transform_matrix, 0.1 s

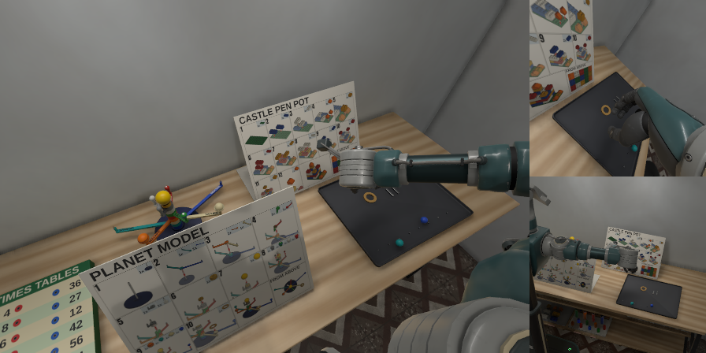R 410 -452 148, 7 -10 -99, 29 -95 11, 23, tips 15 28 124, 23 66 126, 6 66 125, -10 40 66, -22 39 59. Base. Head -24 50. Camera 123 -37 704, 59 -26 -77, -41 -91 0
matrix: 0.954 0.290 0.074 0.410 0.296 -0.950 -0.096 -0.452 0.042 0.113 -0.993 0.148; gripper: 0.023; thumb: 0.015 0.028 0.124; index: 0.023 0.066 0.126; middle: 0.006 0.066 0.125; ring: -0.010 0.040 0.066; little: -0.022 0.039 0.059
base: 0.000 0.000 0.000
head: -0.419 0.872

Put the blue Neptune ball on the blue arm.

matrix: 0.920 0.383 0.082 0.385 0.389 -0.917 -0.087 -0.492 0.042 0.112 -0.993 0.134; thumb: 0.015 0.027 0.124; index: 0.023 0.065 0.126; middle: 0.006 0.065 0.125; little: -0.021 0.039 0.059
